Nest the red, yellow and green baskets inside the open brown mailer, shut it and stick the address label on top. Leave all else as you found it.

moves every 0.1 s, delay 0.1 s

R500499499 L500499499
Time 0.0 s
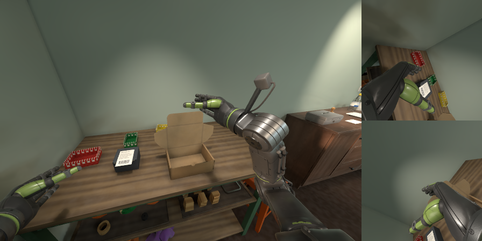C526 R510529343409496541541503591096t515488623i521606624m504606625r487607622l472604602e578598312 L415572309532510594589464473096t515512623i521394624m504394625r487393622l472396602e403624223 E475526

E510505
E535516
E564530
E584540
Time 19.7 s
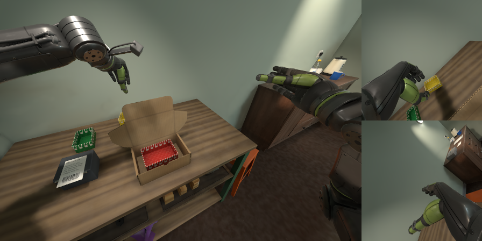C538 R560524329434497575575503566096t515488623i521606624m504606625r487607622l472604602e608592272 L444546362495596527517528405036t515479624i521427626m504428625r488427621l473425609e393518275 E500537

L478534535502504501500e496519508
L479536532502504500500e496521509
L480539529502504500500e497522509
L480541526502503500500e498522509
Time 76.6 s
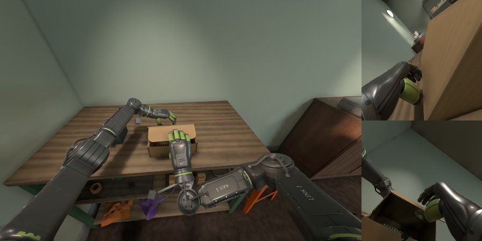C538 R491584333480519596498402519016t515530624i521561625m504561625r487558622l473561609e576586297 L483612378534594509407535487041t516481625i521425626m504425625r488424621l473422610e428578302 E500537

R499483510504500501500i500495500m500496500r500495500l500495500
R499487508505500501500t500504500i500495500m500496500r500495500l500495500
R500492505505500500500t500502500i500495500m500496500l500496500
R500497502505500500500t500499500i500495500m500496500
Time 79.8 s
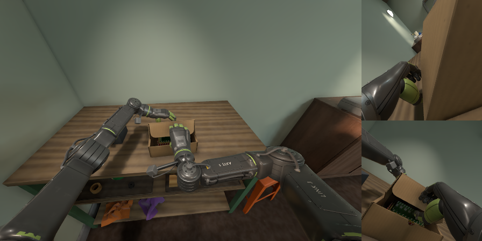C538 R491594341483566573493425566031t515523624i521570625m503569625r487571622l473572610e578583298 L483612379534594509407535487042t515482625i521425626m504425625r488424621l473422610e429578302 E500537

R500499500m501501500
R500500499
R500503495500499500500
R501508490500498500500i500501500e504501498
R501511490
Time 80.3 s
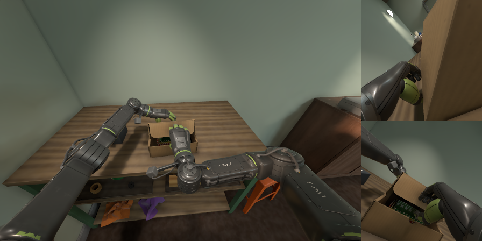C538 R491595339482566572492426566031t515524624i521569626m504569625r487571622l473572610e578583298 L483612379534594509407535487042t515482625i521425626m504425625r488424621l473422610e428578302 E500537

R501512491499499499500
R501513492m499501500
R501512493498500500500
R501513493
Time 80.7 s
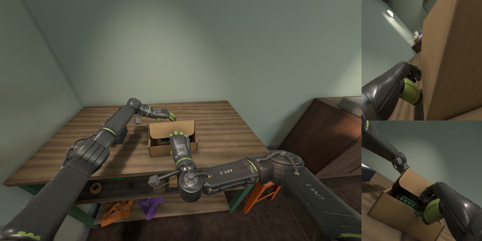C538 R492601336481567571491426567031t515524624i521570626m504569625r487571622l473572610e579586296 L483612378534594509407535487042t515482625i521425626m504425625r488424621l473422610e428578302 E500537

R501512493498500500500
R501507496
Li500500499
hold
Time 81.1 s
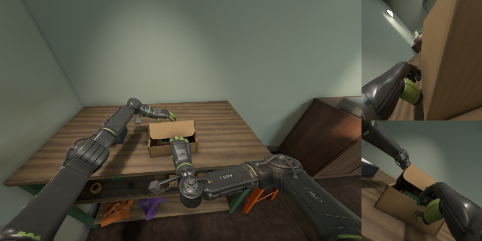C538 R492605334482569570491428569031t515524624i521570626m504569625r487571622l473572610e579589295 L483612378534594509407535487042t515482625i521425626m504425625r488424621l473422610e428578302 E500537

Rm501501501 Li500499500
L501497498500499501500
L501487498500497503500
Rm500502500 L502476498499495505500
L504474496499495508500
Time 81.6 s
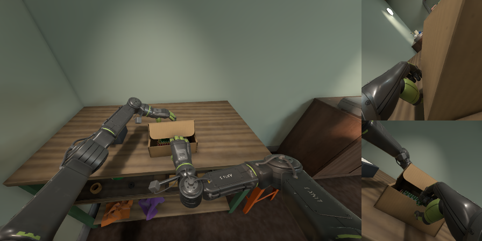C538 R492605334482569570491428569031t515524624i521570626m504569626r487571622l473572610e579589295 L483611378532594509407533485042t515482625i521425625m504425625r488424621l473422610e427578301 E500537

L506477494498497511500
L507480489497498511500
Rm500499500 L508481483497499511500
L507483480498500511500
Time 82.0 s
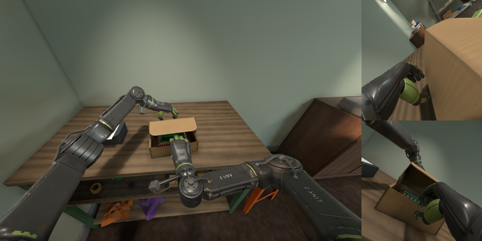C538 R492605334482569570491428569032t515524624i521570626m504571626r487571622l473572610e579589295 L485601376518598507404519479042t515482625i521424625m504425625r488424621l473422610e425572302 E500537

L507484480498500510500
L505490487498500506500
L502496495499500502500
Li500501500
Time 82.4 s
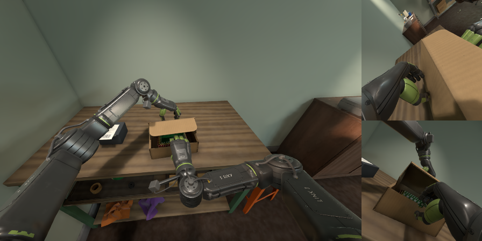C538 R492605334481569570491428569032t515524624i521570626m504570626r487571622l473572610e579589295 L487595369503600505403504478042t515482625i521424625m504425625r488424621l473422610e423568303 E500537

hold
hold
hold
R502493483495500497500e498495503
R503487469490499495500e495493505
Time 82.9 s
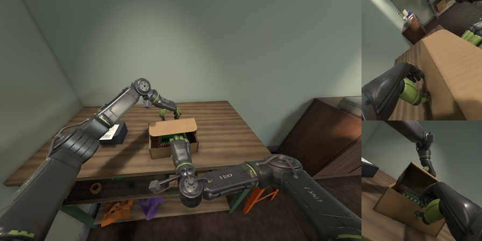C538 R492605334482569570491428569032t515524624i521570626m504570626r487571622l473572610e579589295 L487595368503600504403504478042t515482625i521425625m504425625r488424621l473422610e423568303 E500537

R502483469487499495500e492492507
R502481478485500496500e490489508
R501477487484500496500
R500474492483500496500
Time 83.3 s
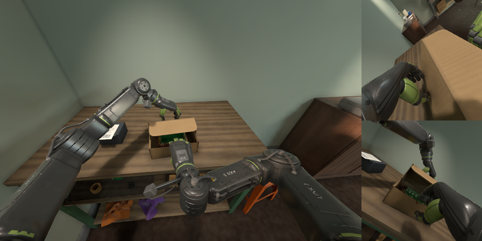C538 R493599322486582556486443581032t515524624i521570626m504570626r487571622l473572610e576585298 L487595369504600504403504478042t515482625i521425625m504425625r488424621l473422610e423568303 E500537

R501473495482500497500
R501474496483499497500e494477509
R500484497489499498500e496482506
Re499493502
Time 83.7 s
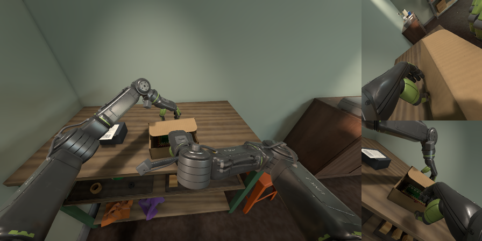C538 R494589319491594532483466593032t515524624i521570626m504570626r487571622l473572610e572577301 L487595368504600504403504478042t515482625i521425625m504425625r488424621l473422610e423568303 E500537

hold
hold
R499505508502500501500
R497510517504500501500
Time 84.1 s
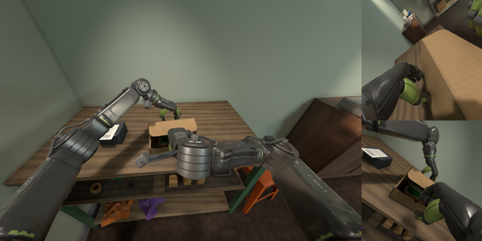C538 R494588318491595529483470594032t515524624i521570626m504570626r487571622l473573610e571575302 L487596368504600504403504478042t515482625i521425625m504425625r488424621l473422610e423568303 E500537

R497513516505500501500
R497513510506500501500 Li500499500
R498513508506500501500
R499512507505500501500
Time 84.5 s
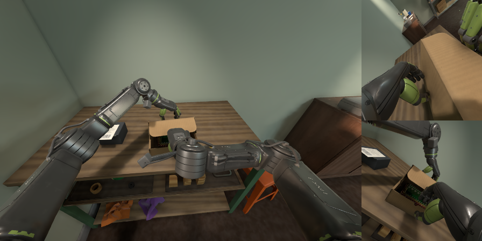C538 R492593325490593536483463591031t515524624i521570626m504568625r487571622l473573610e573579301 L487595369504600504403505478042t515482625i521425625m504425625r488424621l473422610e423568303 E500537

R499512507505500501500
R499512508505500501500m500503500 Lt501500500
R498511509506500501500
R498510509506500501500m499503500
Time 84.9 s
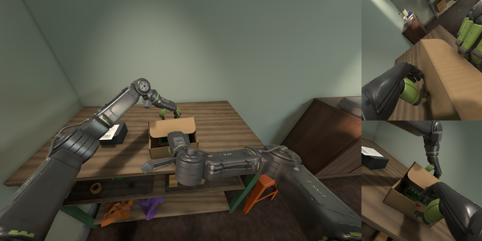C538 R491599329488589544484455588031t515524624i521570626m504568625r487571622l473573610e575583298 L487595369504600504403505478042t514482624i521425625m504425625r488424621l473422610e423568303 E500537

R498509510505500501500m499504501e504503498
R499508510505500501500e504501499
R500504507m500504501e503502499
Re501501499 Lt502500500
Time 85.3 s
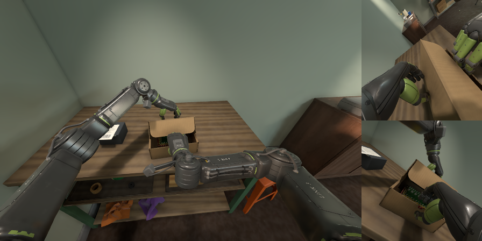C538 R490603334487585550485448584031t515524624i521570626m504570625r487571622l473573610e576584298 L487595369504600505403505478042t514482624i521425625m504425625r488424621l473422610e423568303 E500537

hold
hold
R500500499501500500500 L501502496i501499501
R500500499502500501500 L501503494
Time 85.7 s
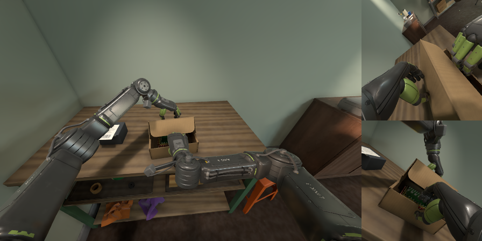C538 R490604334487585551485447584032t515524624i521570626m504570625r487571622l473573610e576585297 L487595369504600505403505478042t515482624i521425625m504425625r488424621l473422610e423568303 E500537

R500501500504500501500 L502505493
R500501500506500501500 L502507493
R500501500507500501500 L502509493t503500500
R500501500508500502500 L501510493
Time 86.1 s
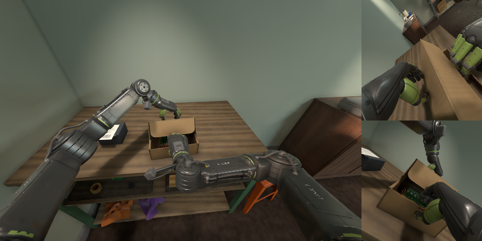C538 R490605335486581557485441579031t515524624i521570626m504569625r487571622l473573610e577587297 L487596367504600505403505478041t513481624i521424626m504425625r488424621l473422610e422570302 E500537

R501501500508500502500 L501511494t504501500
R501502500508500501500 L501512494i502501499
R500501500507500501500m500505501 L501513493t506502500
R500500499506500501500 L501511494t506502501
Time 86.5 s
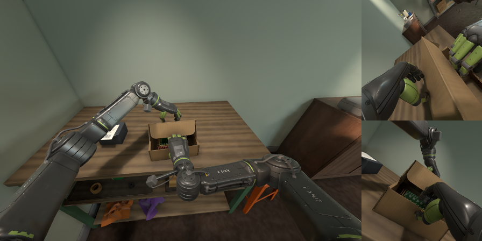C538 R490606335484573567487432572031t515523624i521570626m504569625r487571622l473573610e577590295 L487598366504600505403505478041t513480624i521424625m504425625r488424621l473422610e421571302 E500537

R500499499504500501500 L501510495i502502500
Rm500506501 Lt505501501i501500500
Rt500501500 Lt503496500i500502500m500502500
Lt503493499i500503500
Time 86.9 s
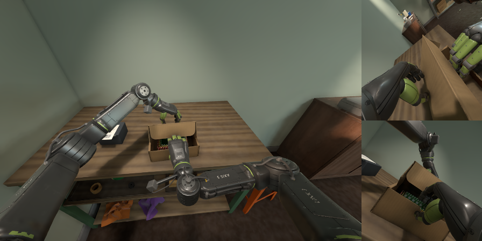C538 R490606335484570570487428569031t515523624i521570626m504569625r487571622l473573610e577591295 L488598366504600506403505478041t513481624i521424625m504425625r488424621l473422610e420571302 E500537

R500497501499500500500 L500509496t503494500
R500496497494502499500m500506501e495495505 L500505497t503496500
R499494493488504498500e489493507 L501501497t503499501m500499500
R499492492484503498500 Lt503501501
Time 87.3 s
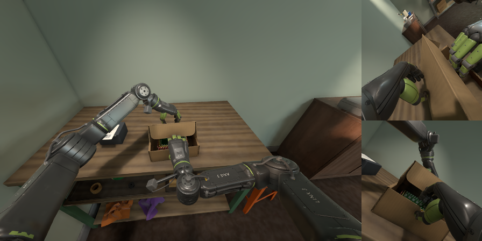C538 R490606334485573567488431572032t515524625i521570626m504570625r487571622l473573610e577590295 L487598366504600505403505478036t512477624i520424625m504427625r488424621l473422610e420571301 E500537

R500491493483501497500 L501500498t503502500i501501500
R501490494483500497500
R501488495484500498500m500502501 Lt502503500
R500486497490500499500
